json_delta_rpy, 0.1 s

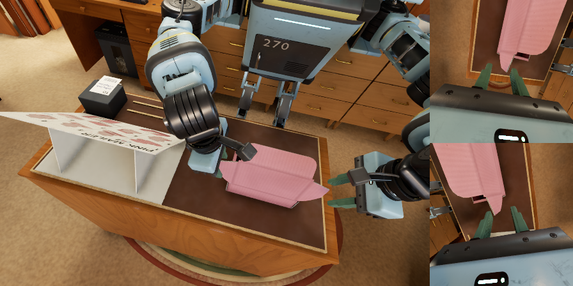R 643 -135 198, -18 26 -95, 98 -1 -19, 40. L 642 134 202, -17 -26 -95, -98 -1 18, 40. Base. Camera 894 -115 625, -58 -9 -81, -25 97 7

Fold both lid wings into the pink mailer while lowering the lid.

{"right": {"position": {"x": -5.4, "y": -0.3, "z": -0.6}, "rotation": {"roll": 0.1, "pitch": -2.8, "yaw": -0.2}}, "left": {"position": {"x": -4.9, "y": -0.2, "z": -0.7}, "rotation": {"roll": -0.2, "pitch": -2.8, "yaw": 0.0}}}
